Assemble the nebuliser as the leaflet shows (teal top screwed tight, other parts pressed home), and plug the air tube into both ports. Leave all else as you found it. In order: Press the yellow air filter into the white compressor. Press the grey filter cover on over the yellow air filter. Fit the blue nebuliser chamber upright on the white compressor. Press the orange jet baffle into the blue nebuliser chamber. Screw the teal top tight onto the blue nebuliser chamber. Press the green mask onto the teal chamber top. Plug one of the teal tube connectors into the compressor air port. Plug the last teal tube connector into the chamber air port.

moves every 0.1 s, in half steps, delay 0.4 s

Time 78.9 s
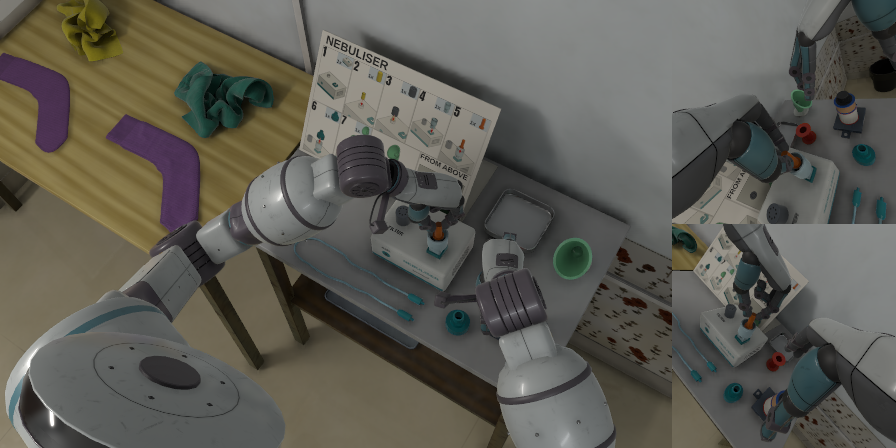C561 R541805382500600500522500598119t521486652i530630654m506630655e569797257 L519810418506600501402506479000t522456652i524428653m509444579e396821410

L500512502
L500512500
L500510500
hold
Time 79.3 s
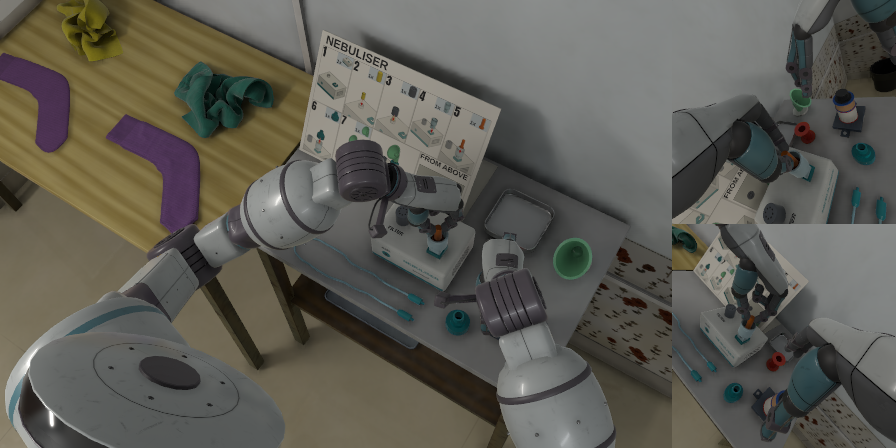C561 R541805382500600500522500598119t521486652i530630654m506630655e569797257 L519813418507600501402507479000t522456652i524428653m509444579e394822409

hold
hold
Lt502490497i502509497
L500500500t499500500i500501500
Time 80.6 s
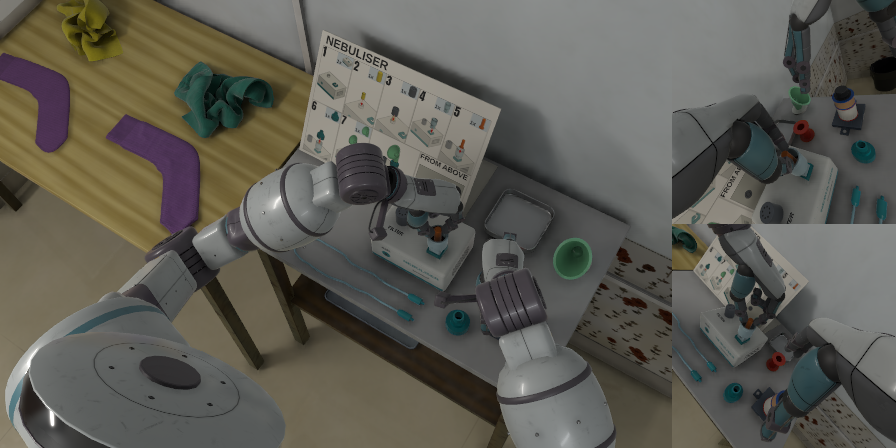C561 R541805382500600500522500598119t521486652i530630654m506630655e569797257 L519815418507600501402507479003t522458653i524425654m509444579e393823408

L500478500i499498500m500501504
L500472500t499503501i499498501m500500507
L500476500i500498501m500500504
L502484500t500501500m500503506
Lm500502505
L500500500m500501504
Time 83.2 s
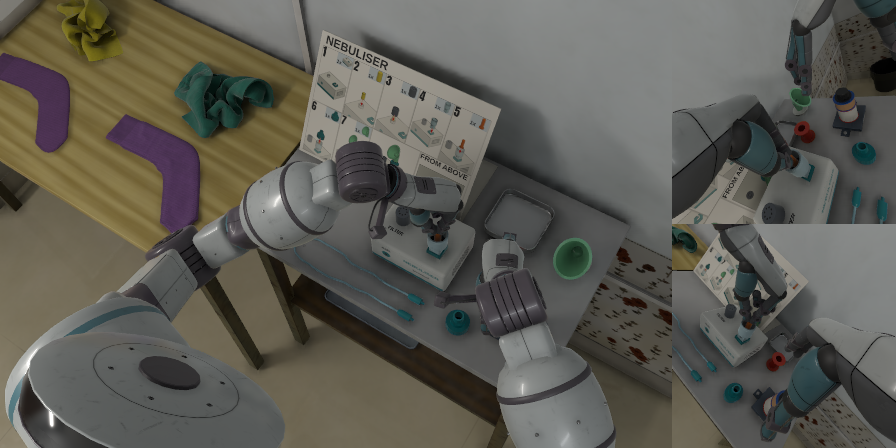C561 R541804382500600500522500598119t521486652i530630654m506630655e569797257 L519813418507600502402507479000t521452654i525436655m509446589e394822408

hold
L502532502t501496498i501503499m500500501
L502522502t500503499i499494500m500500503
L502504502t500508500i498489500m500500505
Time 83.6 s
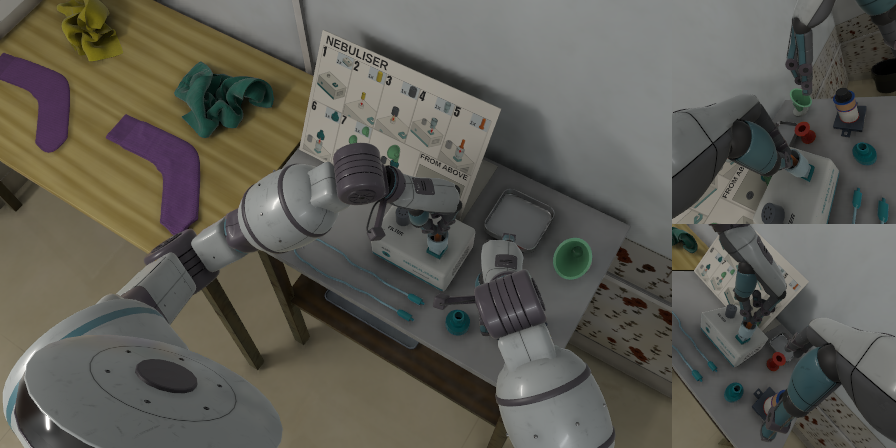C561 R541804382500600500522500598119t521486652i530630654m506630655e569797257 L519814418509600502403509479000t521451654i525436655m509446588e393823407

L502488500t500508500i498487500
L500476500t500507500i498487501
L500474500t500502500i499494500
L498484500i500500501
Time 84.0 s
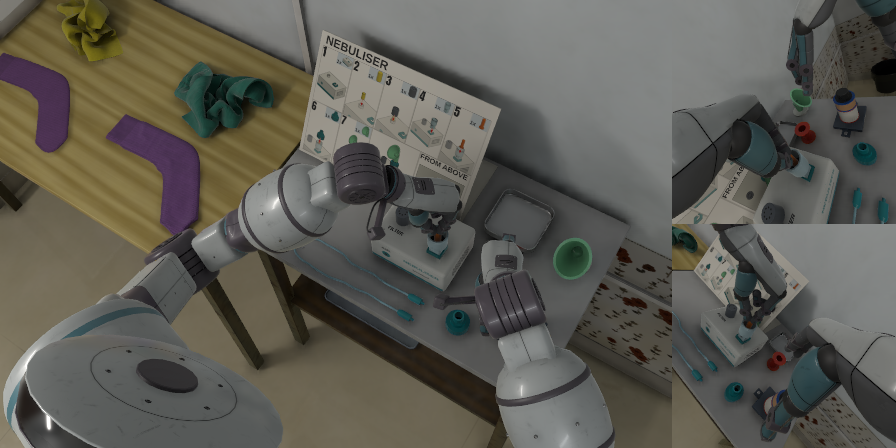C561 R541805382500600500522500598119t521486652i530630654m506630655e569797257 L519814418508600502403508479000t521452653i525436655m509446589e393823407

Li500502500
hold
hold
hold
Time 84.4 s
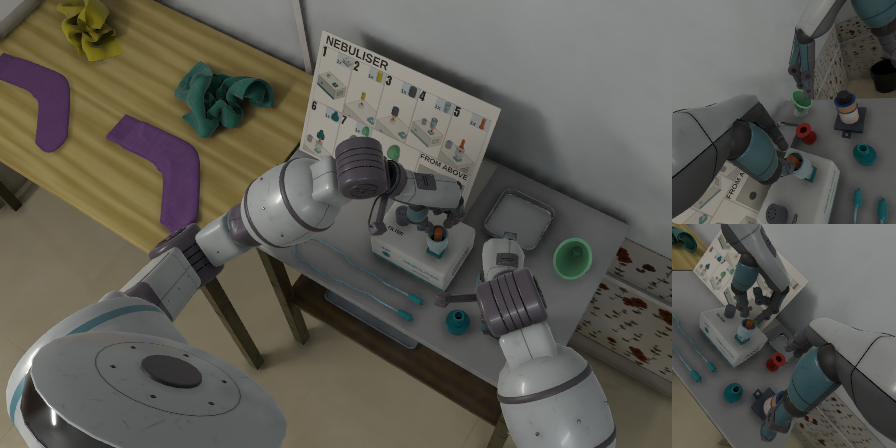C561 R541804382500600500522500598119t521486652i530630654m506630655e569797257 L519810419507600502402507479006t521460653i523422655m509446593e395822409

R496512500500502500500t500501501i500499501m500498500 L498488502
R490526503500506500500t500505501i500495501m500495500 L491476507
R481548507500510500500t500508501i500492501m500492500 L468478528500502502500
R475562508500514500500t500511501i500491500m500490500 L444486550
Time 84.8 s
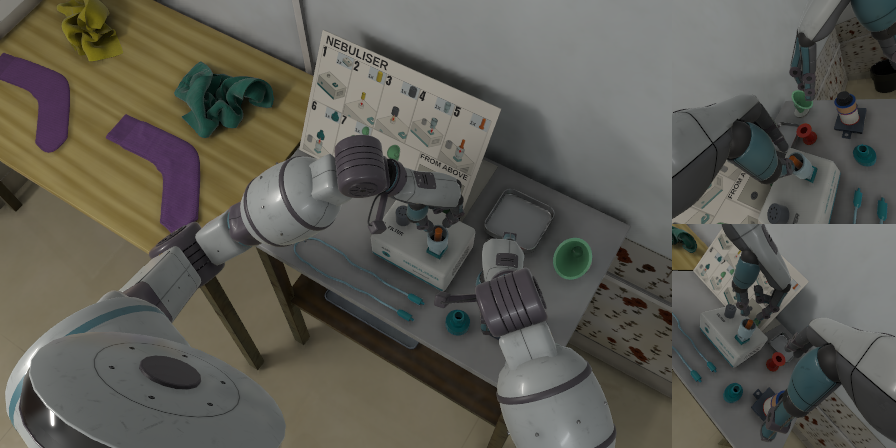C561 R541805382500600500522500598119t521486652i530630654m506630655e569797257 L519809419507600501402507479005t521460653i524424655m509446593e396821409

R475564508500514500500t500511501i500495499m500489500 L436494555498502502500
R477554508500512498500i500497498m500489500e482526503 L444496548498502502500
R479550506500510498500i500496499m500489500 L453498540500504502500
R483550507500510500500t500502498i500493499m500490500 L455498539
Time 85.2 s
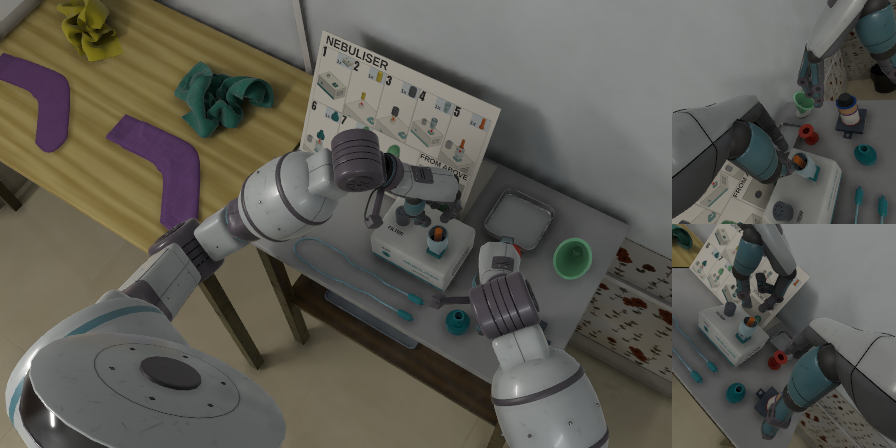C561 R539810383500600500526500597112t521490653i530621656m506625654e567800257 L517806421506600502402507480005t521460653i524424655m509446593e394819411

R483550507500510500500t500505499i500491500m500490500 L453500540500502504500
R481548507500510500500t500508500i500490500m500495500 L453498540
R482546505500510500500t500510500i500495500m500496500 L453498540500502502500e464488503
R482546505500510500500t500504500i500496500 L453500540500502502500e462490499
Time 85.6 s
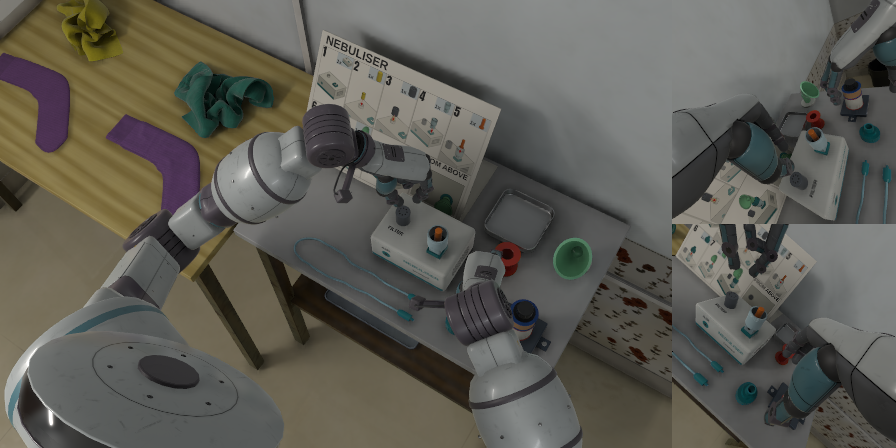C561 R534822384500600500535500594090t521502654i530614655m506611654e563806257 L504805431505600501402505482005t521460653i524424655m509446593e383816414

R488540505500508498500t500503500i500497500 L453498540500502502500
R492534503t500499500i501500500 L453496540500502502500
R494534502500504500500t500506500i500496500m500497500 L453500540500504504500
R494530502t500501500i500499500m500499500 L453498542
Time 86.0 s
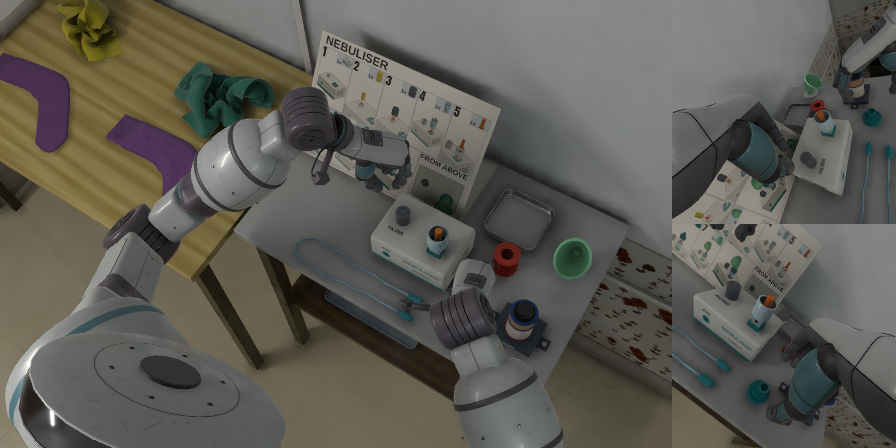C561 R531832386500600500542500591073t521510653i530603655m506602655e558812258 L494804439504600501402504483005t521460653i524424655m509446593e374812415

R496530500 L440498550500502502500
R498528500t500501500m500501500 L431498557500502502500
R500516500 L442496550500502504500e466482499
L461498533
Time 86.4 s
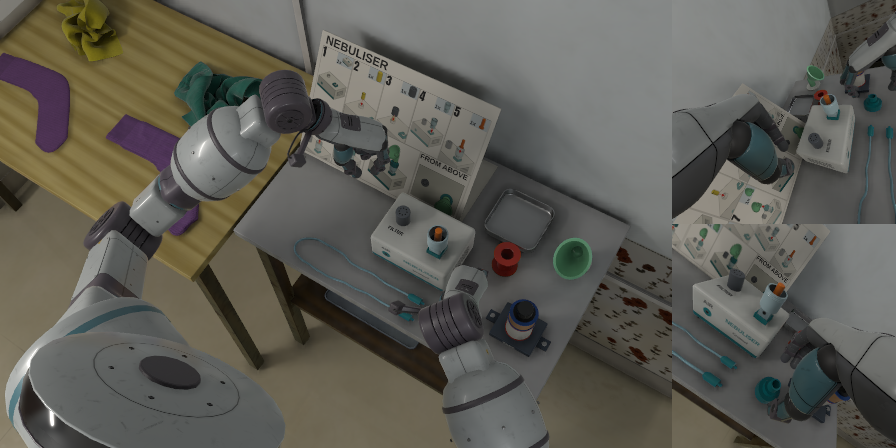C561 R529839386500600500546500589068t521513653i530601655m506600655e554816258 L484804448502600500401502485005t521460653i524424655m509446593e366809416

L483500515500502502500
hold
hold
hold
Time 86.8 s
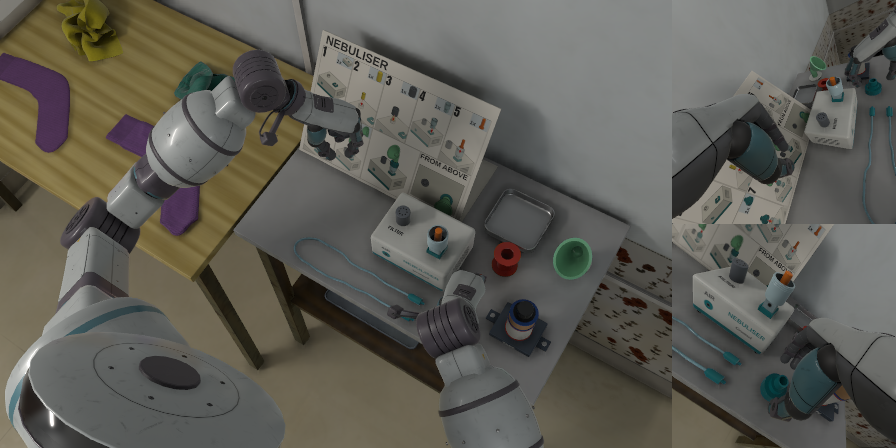C561 R528845387500600500546500589065t521515653i530600655m506600655e553818257 L472803458501600500401501487005t521460653i524424655m509446593e357805416

R498512500
R500524498e498504494
R500538498e497506490
R500540500
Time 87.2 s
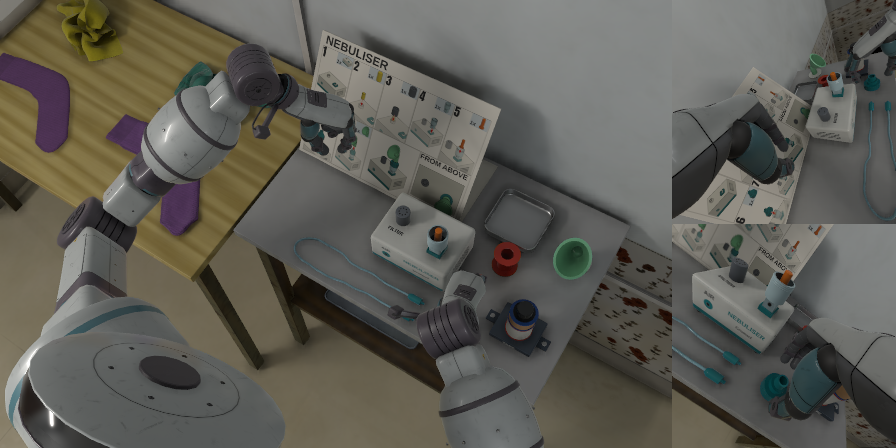C561 R529845386500600500546500589064t521515653i530600655m506600655e553818256 L470803460500600500401500488005t521460653i524424655m509446593e356804415

R500538500
R500530500
R500516500
hold
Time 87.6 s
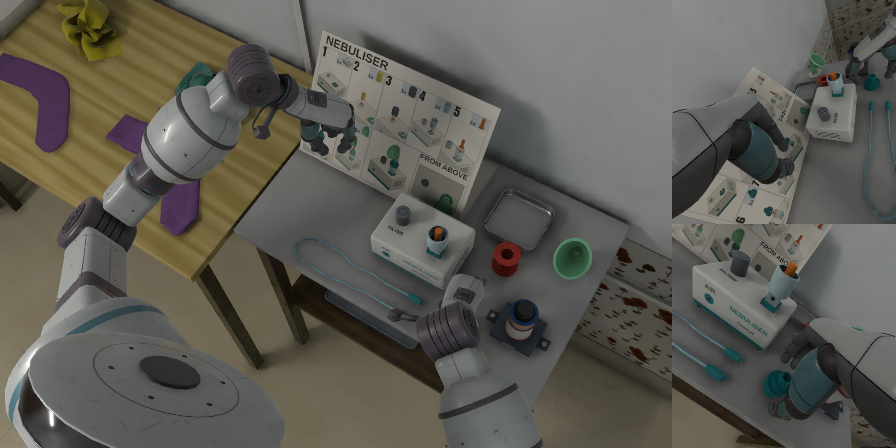C561 R528849386500600500546500589064t521515653i530600655m506600655e552819255 L470803460500600500401500487005t521460653i524424655m509446593e356804416

hold
Rt500503500i500496500m500496500
Rt500505500i500495500m500495500
hold
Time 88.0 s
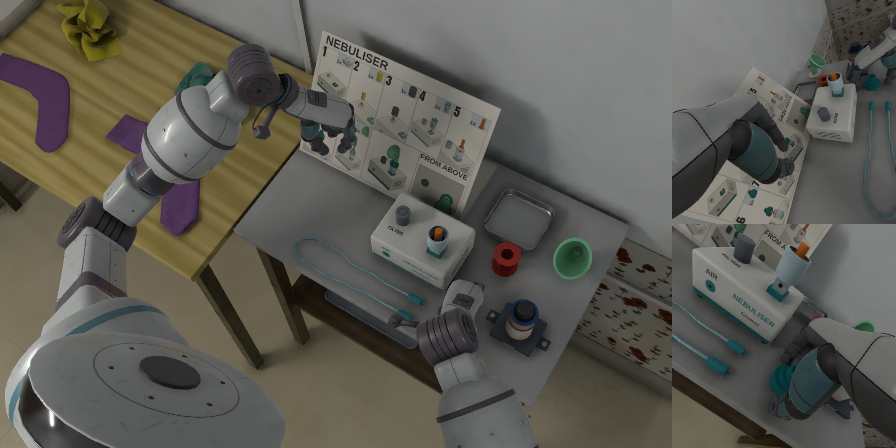C561 R528855386500600500546500589064t521515653i530600655m506600654e551820254 L470803460500600500401500487005t521460653i524424655m509446593e356804416

Rt500506499i500496499
Rt501519497i500488498m500494499
Rt502529494i500482497m500490498
R500502500t503532492i500479496m500487497
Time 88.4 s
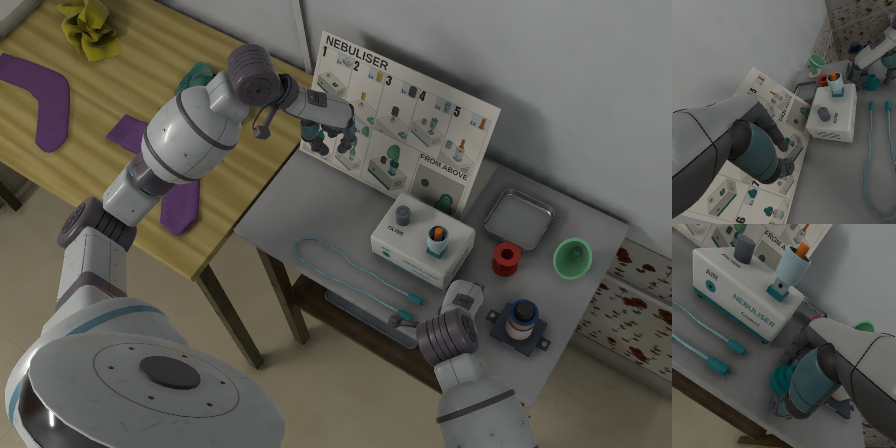C561 R528855386500600500546500589058t521518653i530597655m506596654e550821254 L470803460500600500401500487005t521460653i524424655m509446593e356804416

Rt503529491i500479495m500489497
R500494500t503531490i499476494m500487497
R500482500t503532490
R500464500500496500500m501487497
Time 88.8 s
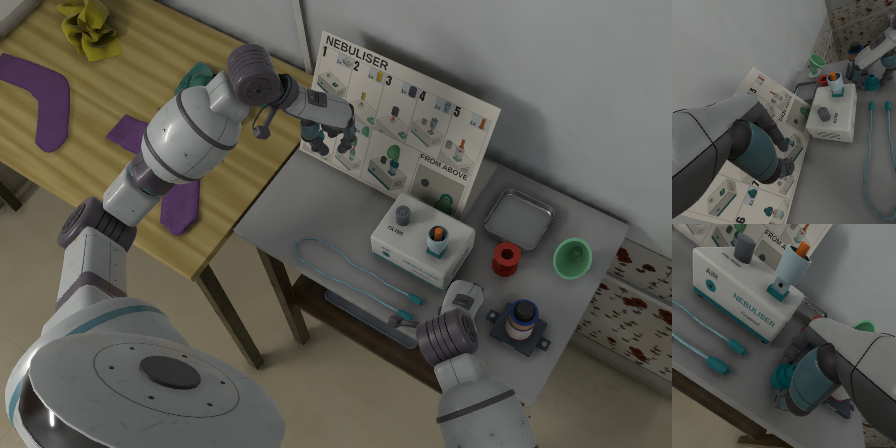C561 R528855386500600500546500589040t522530652i530590654m506591654e550821254 L470803460500600500401500487005t521460653i524424655m509446593e356804416

R500448500500488500500
R502438500500478500500t503531491i500479495m501489497e536464505
R502436500500470500500t502525493i500484496m501492497e542454503
R502436500500466502500
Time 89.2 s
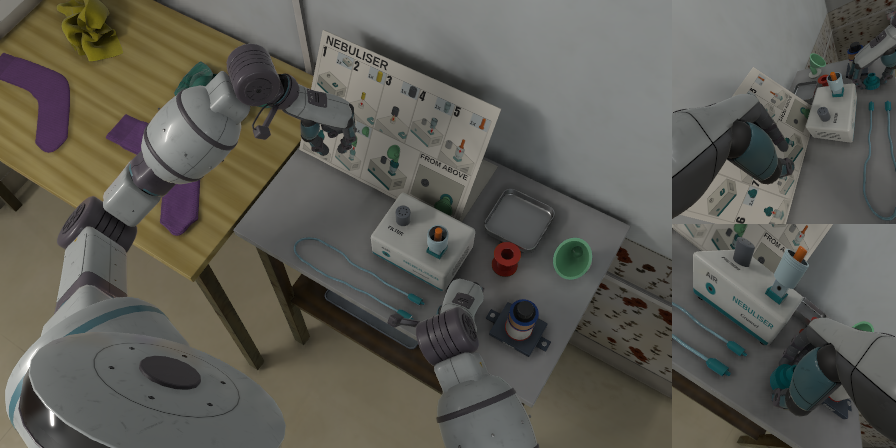C561 R528853386500600500546500589038t522530652i530588654m505589654e551820254 L470803460500600500401500487005t521460653i524424655m509446593e356804416

R500434500500464502500t502528492i499481495m500490497
R500436500500462502500t503532490i499479494m500489497
R500436500500462502500t503534489i499478494m500488497
R502434502500462502500
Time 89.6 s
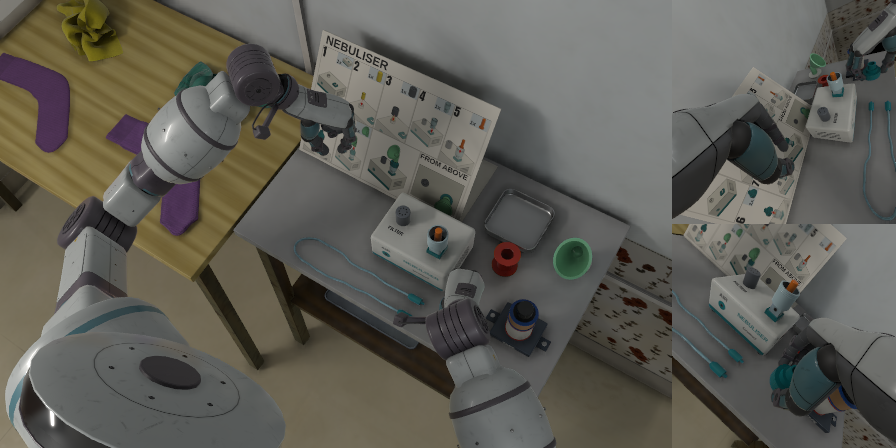C561 R528840386501600500530500595039t522529653i530588654m506589654e557814255 L470803460500600500401500487005t521460653i524424655m509446593e356804416

R502434502498462502500
R500440506498462502500
R497446512500462502500
R494456524500462502500
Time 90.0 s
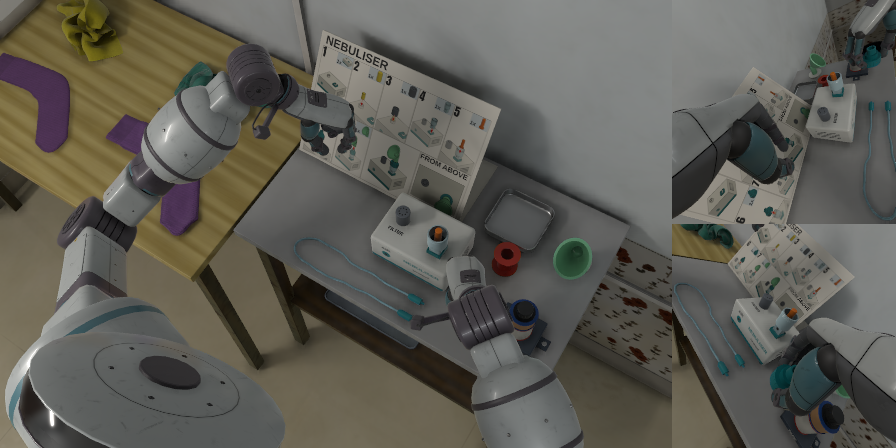C561 R528827386500600500504500600038t522530653i530588654m505589654e564805256 L470803460500600500401500487005t521460653i524424655m509446593e356804416

R491464535500464502500
R488476547500464502500
R486486555500462502500
R485490561500462500500
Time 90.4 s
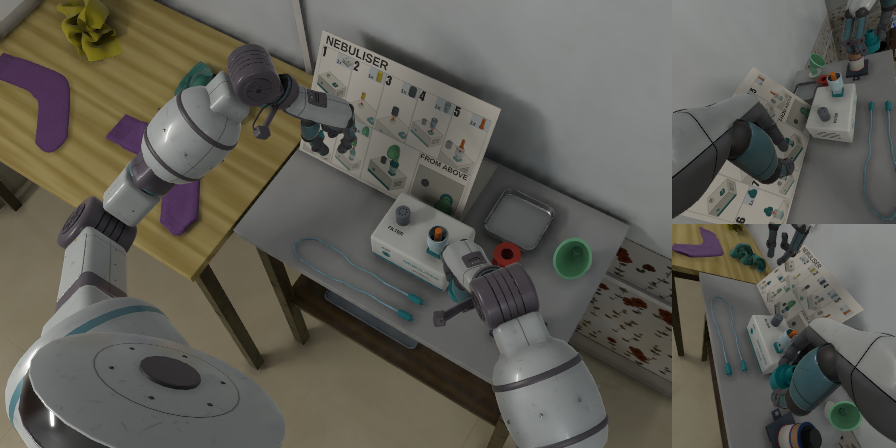C561 R528815388500600500476500597038t522530653i530588654m505589654e570796259 L470803460500600500401500487005t521460653i524424655m509446593e356804416

R485492561500464500500
R483492561500464500500
R483490561500464500500
R485492559500466500500
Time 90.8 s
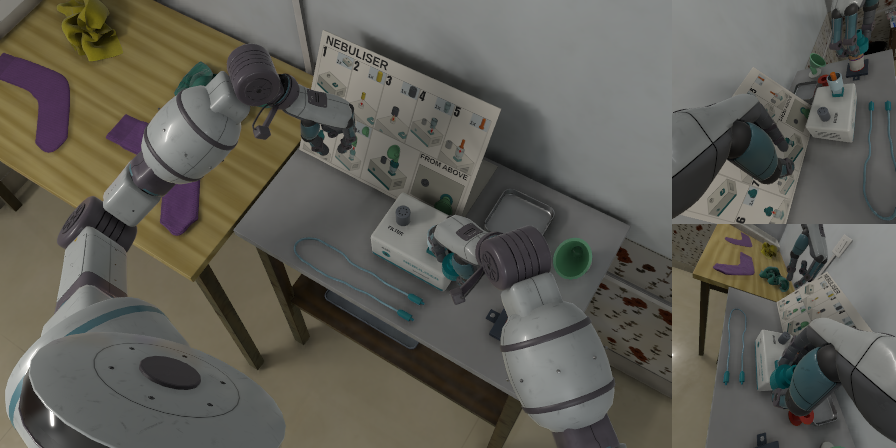C561 R525810398499600500451500587038t522530653i530588654m505589654e570791272 L470803460500600500401500487005t521460653i524424655m509446593e356804416

R488498551500470500500
R491508535500480500500
R495518518500490500500
R500520504
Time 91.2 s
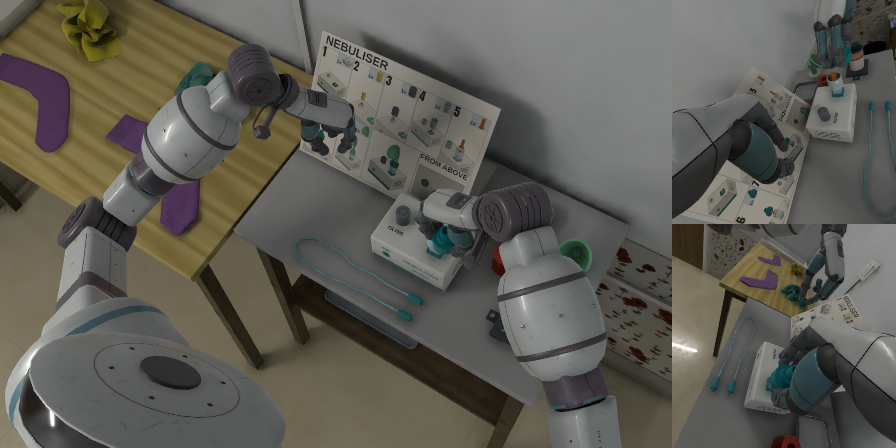C561 R522808411499600499430500571038t522530653i530588654m505589654e567788289 L470803460500600500401500487005t521460653i524424655m509446593e356804416

Rt502527492i499481495m501490497
Rt501523494i499485496m501492497
hold
Rt501523494m501492498
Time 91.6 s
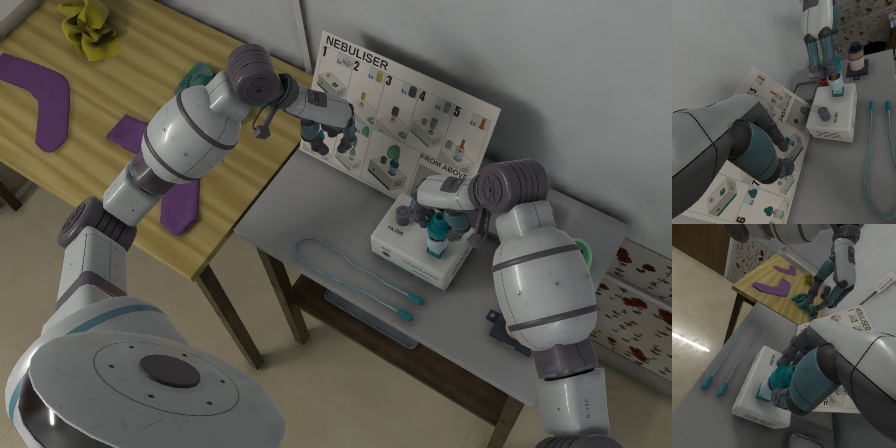C561 R520810417499600499421500561038t522530653i530588654m505589654e563786299 L469803460500600500401500487005t521460653i524424655m509446593e356804416

R498502502
R498506502
R498510502
R498512502498500498500e502496502
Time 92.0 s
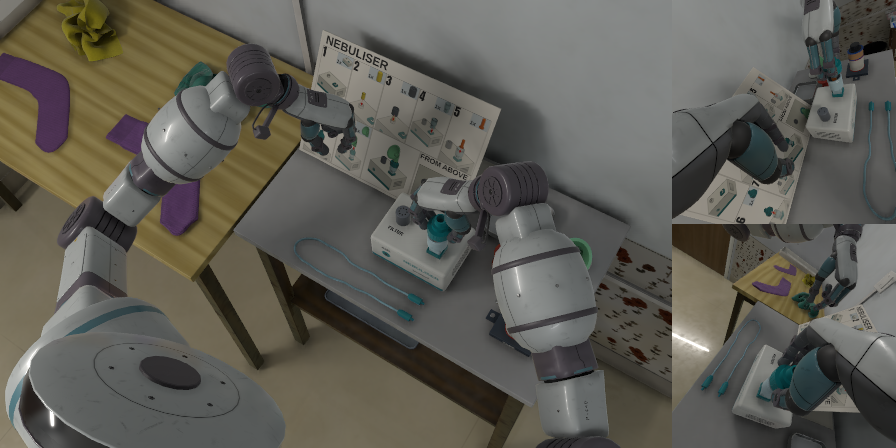C561 R520811417499600499421500561039t522529653i530588654m506589654e562787299 L470803460500600500401500487005t521460653i524424655m509446593e356804416

R498512502
R500512502
R498514502t502525493i499484496
R498512502t502529492i499481495m501490497
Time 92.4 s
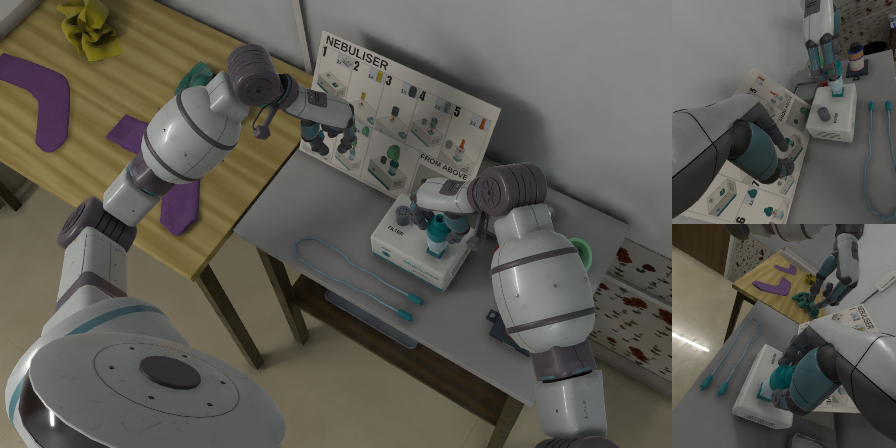C561 R520813417499600499421500562039t521529653i530588654m506589654e562788299 L470803460500600500401500487005t521460653i524424655m509446593e356804416

R498510500t503532490i499479494m501489496
R500512500t503534489i500478494m501488496
R500512500t502527492i500482495m500491497
R500508500i500483496
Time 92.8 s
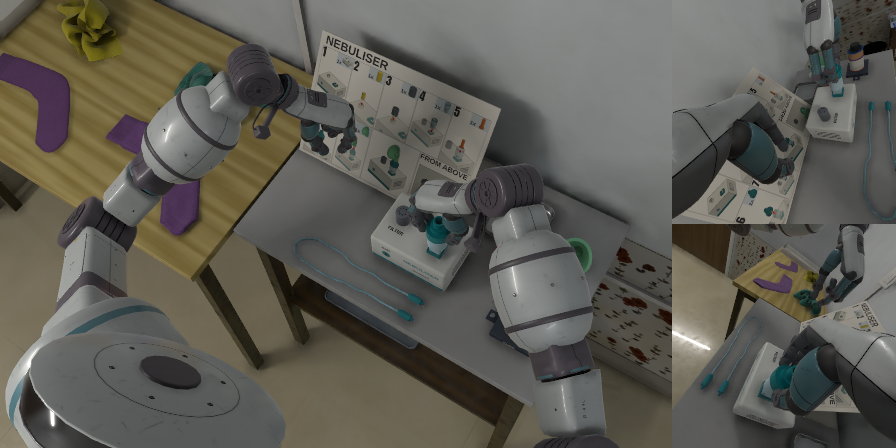C561 R520815418500600498421501562039t521529653i530588654m506589654e562788299 L470803460500600500401500487005t521460653i524424655m509446593e356804416

R500500500
Rt502529492i499481495
Rm501490497
hold
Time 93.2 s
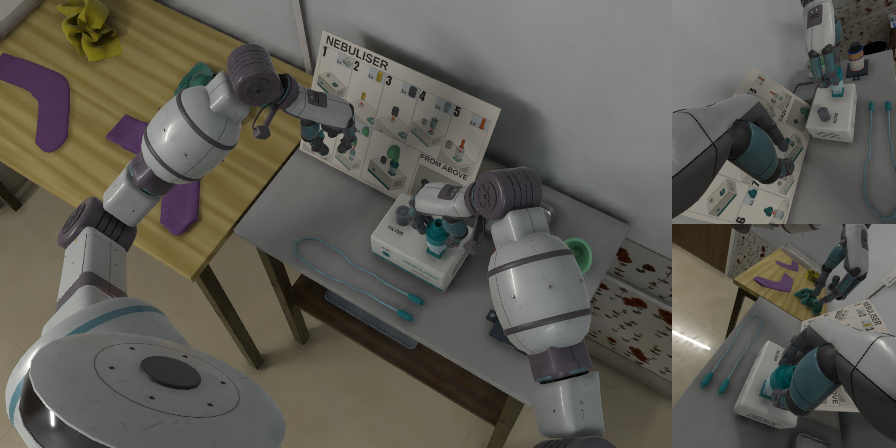C561 R520817418500600498421501561039t522529653i530588654m506589654e562789299 L470803460500600500401500487005t521460653i524424655m509446593e356804416

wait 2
R500504502t502527493i499483496m501491498
R500506502500504500500t502523494i499485497m501492498
R498506502500522500500t502525493i499484496
R498506502500544500500t502529491i499481495m500491497e502522472
R498506502500568500500t503533490i499479494m500490497e487550465
R498506502500586498500t503535489i500478494m500489497
R496506502500596498500e480548474
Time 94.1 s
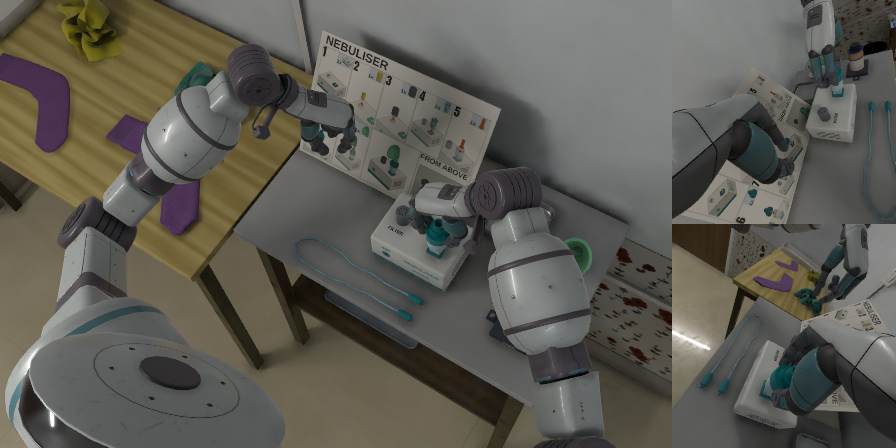C561 R520817418500600498422501562039t522529653i530588654m506589654e562789299 L470803460500600500401500487005t521460653i524424655m509446593e356804416

R498506504502598496500
R498506504502598496500
R498506504500600496500
R498506504500598498500e458524545
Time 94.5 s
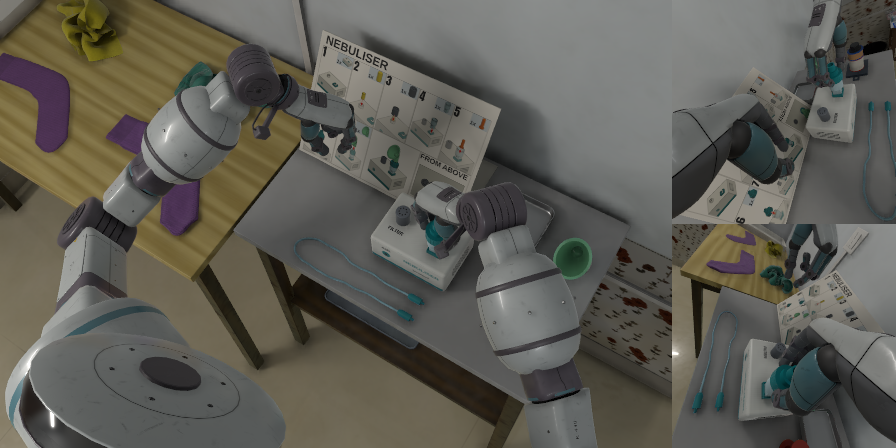C561 R519817418500600498456502590039t521529653i530587654m506588654e560796293 L470803460500600500401500487005t521460653i524424655m509446593e356804416

R498506504500594496500e460510555
R500504504500588496500e473488560
R500504504498582496500t506534489m501488496e491460564
R500504502498568496500e506442559
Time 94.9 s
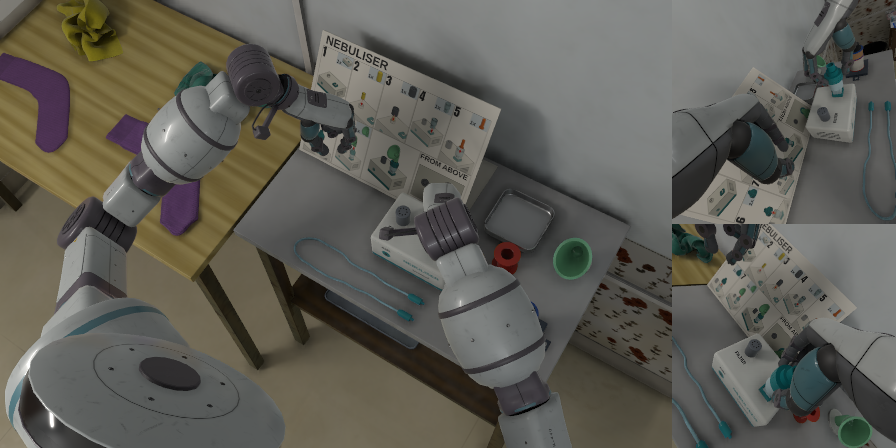C561 R519818418499600498524502597038t520529653i531587654m506589654e554804294 L470803460500600500401500487005t521460653i524424655m509446593e356804416

R500504502498552496500e510440547
R500504502498534498500e508458533
hold
hold
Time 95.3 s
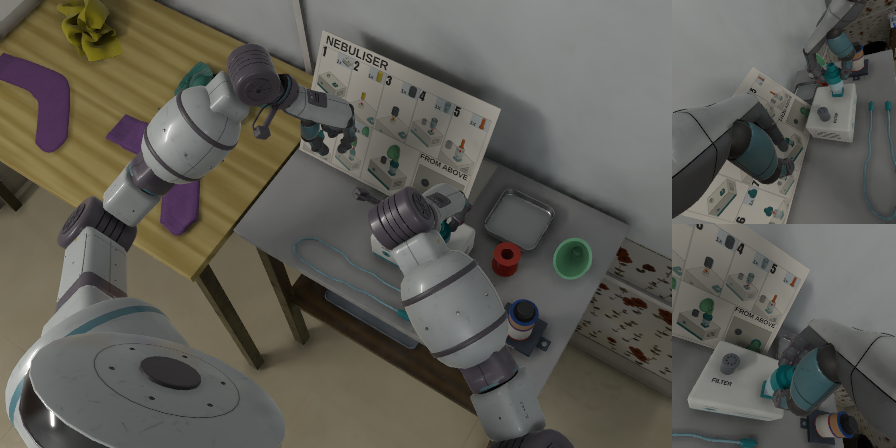C561 R519818419499600499577501563038t520529652i531587654m506589654e549802306 L470803460500600500401500487005t521460653i524424655m509446593e356804416

hold
Rt506532490i498479494
Rt503516497i499490498m500494499e506490500
R500502502t499500500i501500500m500500501e510484501
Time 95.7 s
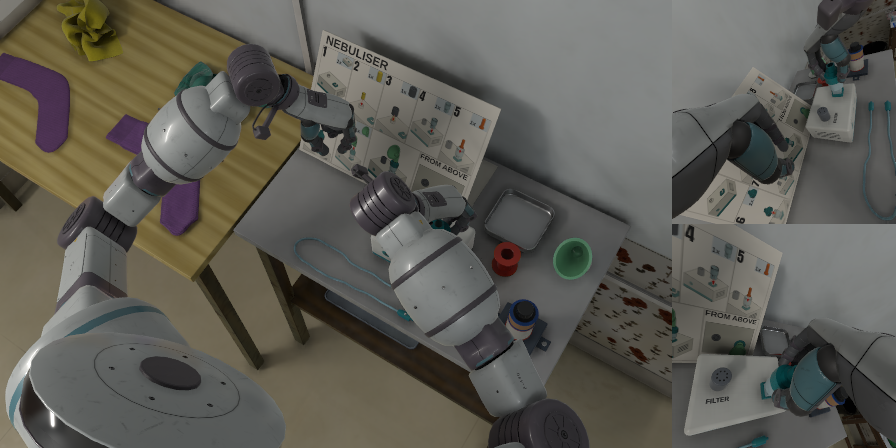C561 R519818419500600499591500541038t521530652i531587654m506589654e550793312 L470803460500600500401500487005t521460653i524424655m509446593e356804416

Rt499500500i501500500m500501500e508488501
Rt500500499i501500500
R500502500t500500499i500501500m500501499
Rt500499500m500501500
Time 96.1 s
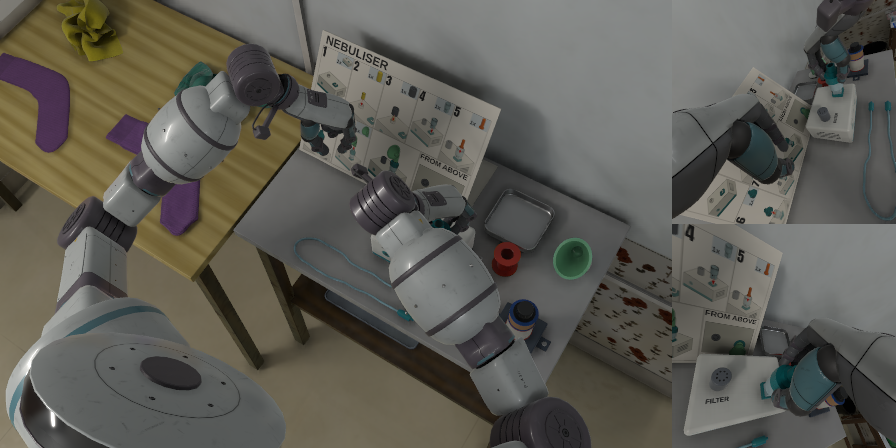C561 R519818419501600498591500541039t521529653i530588654m506589655e551792313 L470803460500600500401500487005t521460653i524424655m509446593e356804416

Rt501495501i500505500m500505500
Rt501490501i499509500m500510500
Rt501492501i499507500m500507500
Rt500496500i499503500m500502500
Rm500498500
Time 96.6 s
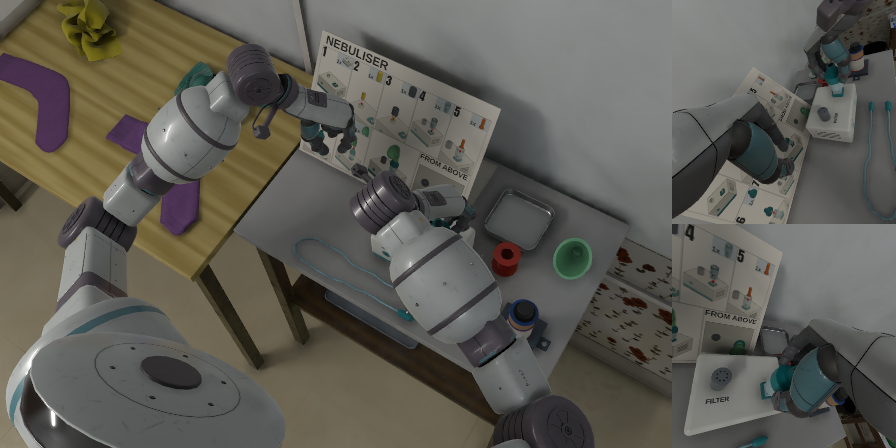C561 R519818419500600498591500541044t520526652i531590654m506592655e552791313 L470803460500600500401500487005t521460653i524424655m509446593e356804416

R500500500502496500500
R500500500502478500500e528478480
R500500498500454500500
R500498496500426502500e557468440
R498502494500406504500
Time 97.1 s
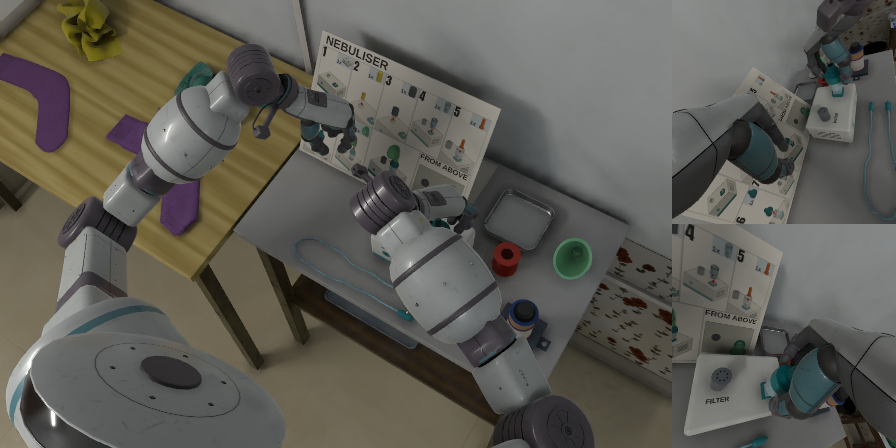C561 R519818419500600498591500541059t521518653i530598655m506598655e552791313 L470803460500600500401500487005t521460653i524424655m509446593e356804416

R500498494500396504500
R502500496500394504500e550468428
R502498498502400506500
R502498498502408506500
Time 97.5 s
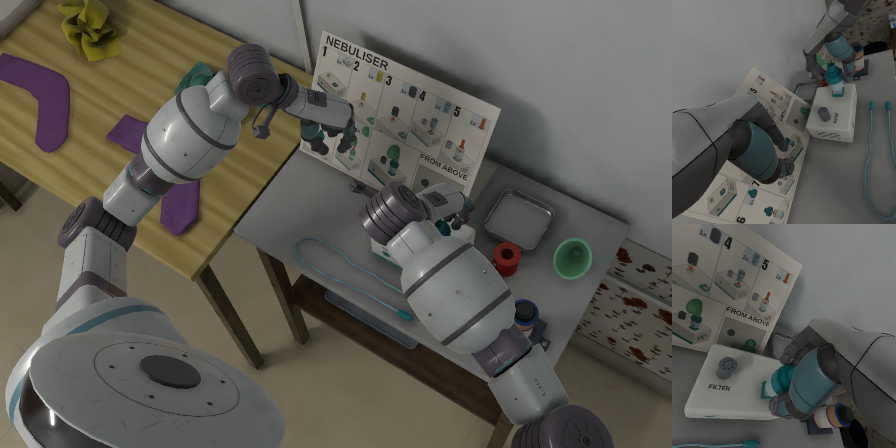C561 R519818419501600498574500567059t521518653i530597655m506597655e559786306 L469803460500600500401500487005t521460653i524424655m509446593e356804416

R502502496500414506500
R504500498500416504500
R504500500502418504500
R504500500500420506500
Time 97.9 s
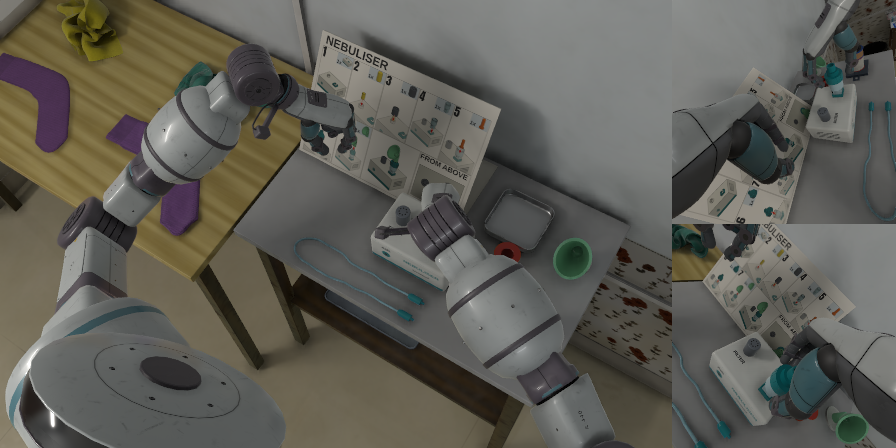C561 R519818418502600498510502600059t521518653i530597655m506597655e569779293 L470803460500600500401500487005t521460653i524424655m509446593e356804416

R504498500500420504500
R502498502500416504500
R502500502498410504500
R502500502498410502500e463480583
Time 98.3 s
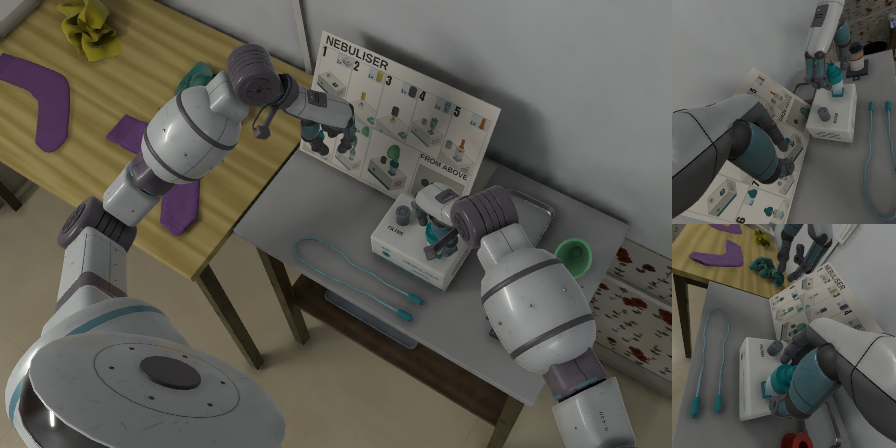C561 R519818418502600499451502587059t521518653i530597655m506597655e571775291 L470803460500600500401500487005t521460653i524424655m509446593e356804416

R502498502498418502500e468464580
R500498502498436502500
R500498502498466500500
R500500500498488500500
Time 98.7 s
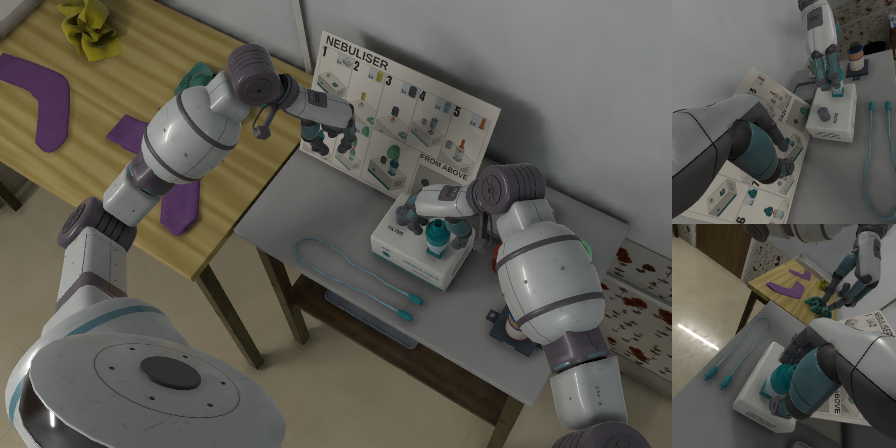C561 R520818418500600499410501544059t521518653i530597655m506597655e567775302 L470803460500600500401500487005t521460653i524424655m509446593e356804416

hold
hold
R496502498t500502500i500498500m500497500
R492502497t501504500i500497500m500498500
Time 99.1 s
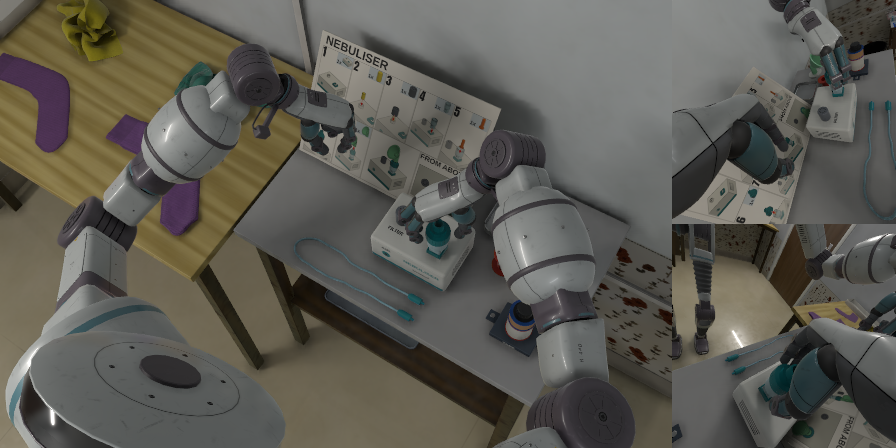C561 R520818418500600499400500500059t521518653i530597655m506597655e561770314 L469803460500600500401500487005t521460653i524424655m509446593e356804416

R494502498t501516498i500490499m500495499
Rt500502500i500498500m500498500
Ri500497500m500495500
Ri500497501
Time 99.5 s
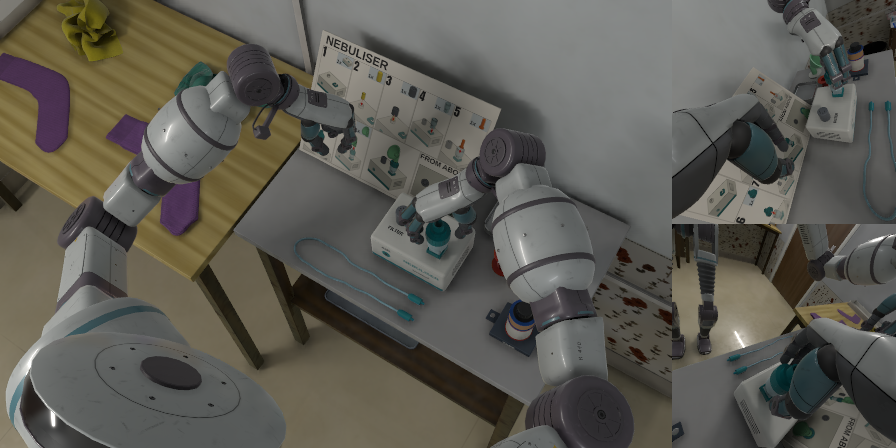C561 R520818418500600498400500499058t521519653i530597655m506597655e561770314 L470803460500600500401500487005t521460653i524424655m509446593e356804416

Ri500496500m500495500
Ri500495500m500495500
Ri500494500m500495500
Rm500495500
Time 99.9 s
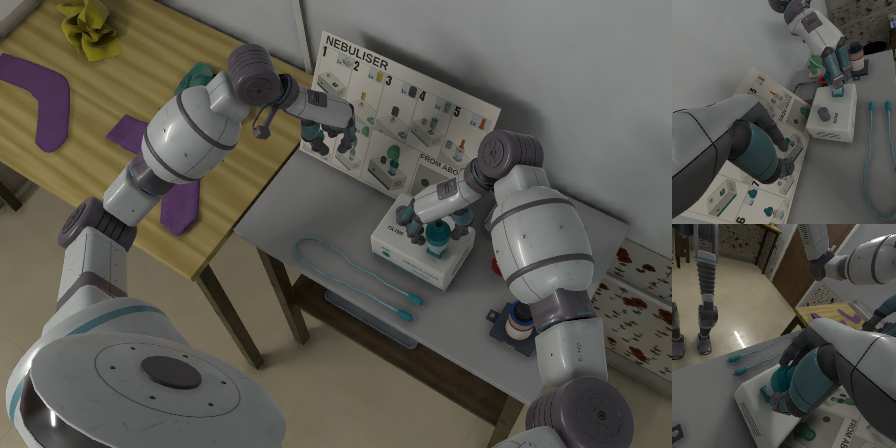C561 R519818417500600498400500499048t521523653i530592654m506592654e561770314 L470803460500600500401500487005t521460653i524424655m509446593e356804416

Rt501508499i500496499m500498499
Rt502522496i500488496m500494497
Rt503534491i499480493m500490496
Rt503536490i499478493m500488496
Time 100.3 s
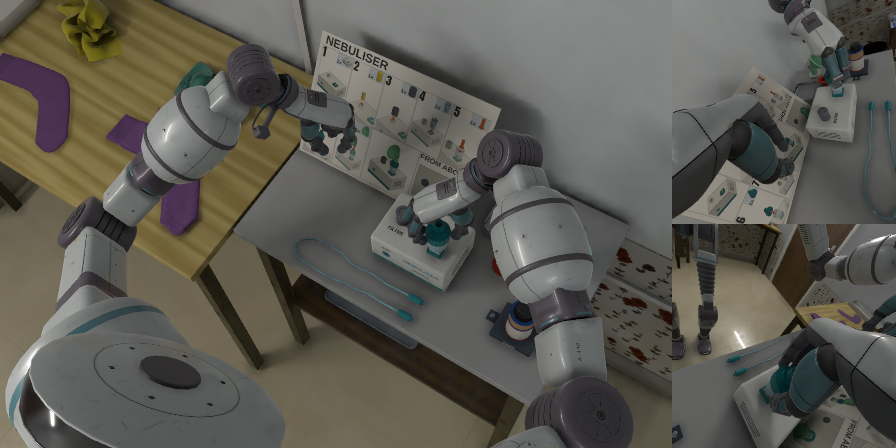C561 R519818417500600498400500499044t521522653i530585655m506586655e561770314 L469803460500600500401500487005t521460653i524424655m509446593e356804416

R500502500t503536490i499476493m501486496
R500506500500504498500
R500506500500524498500e514502477
R500506500500546500500
R500508500500570500500
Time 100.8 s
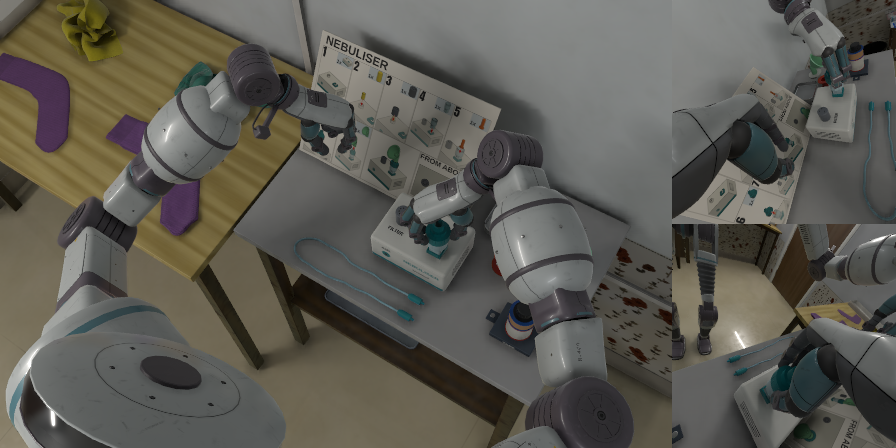C561 R519818417500600498400500499038t522526653i530584654m505586654e561770314 L470803460500600500401500487005t521460653i524424655m509446593e356804416

R498508500500588498500e542512421
R498508500502590498500e540502423
R500508500502586498500
R498508500502582500500e514526445
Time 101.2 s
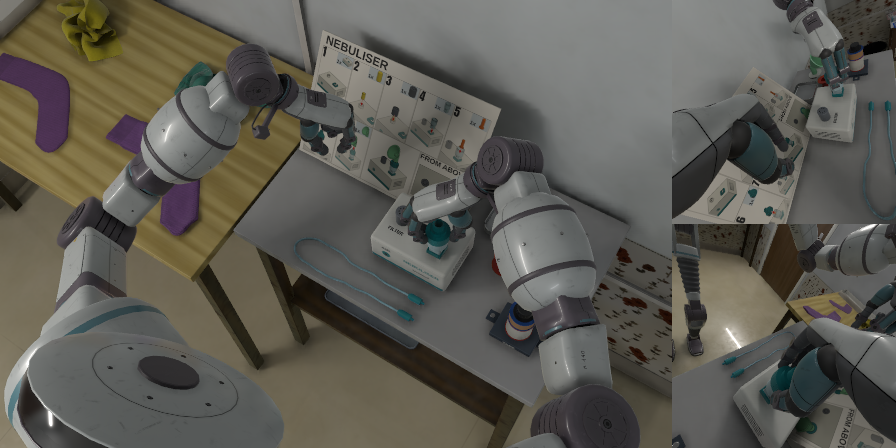C561 R519818417500600498401501516038t522526653i530583654m506585654e563771310 L469803460500600500401500487005t521460653i524424655m509446593e356804416

R498508498502582500500e499554456
R500506498502582498500e494550471
R500506500500584498500
R498506500500586498500
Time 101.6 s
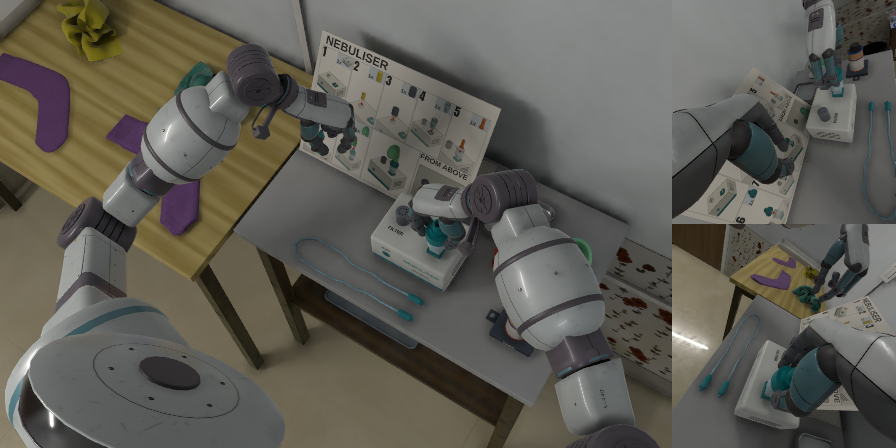C561 R518818418501600498428502570038t521526653i530583654m506585654e571771296 L469803460500600500401500487005t521460653i524424655m509446593e356804416

R498506498500590498500
R498506498498598496500
R498506500498604496500e455530559
R498506500498606496500
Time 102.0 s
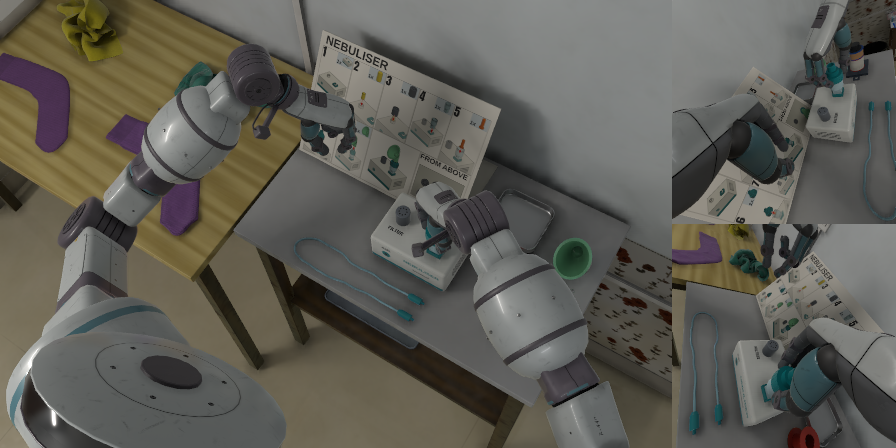C561 R518819419499600499479501598038t520526653i530583654m506586654e570780290 L470803460500600500401500487005t521460653i524424655m509446593e356804416

R498506498498602496500e440526578
R496506498498588496500e456498575
R496506498498566498500e479468563
R494506496496534498500
